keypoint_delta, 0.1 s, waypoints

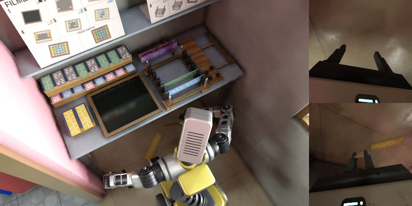R 198 1761 728, -14 99 7, -44 0 -90, 21. L -215 1951 283, 0 100 0, 96 0 28, 85. Base. Camera 2049, -1 89 46, 100 1 0

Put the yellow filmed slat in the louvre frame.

R502500500489500482508500520 L500500500500500500501500499 B500500455
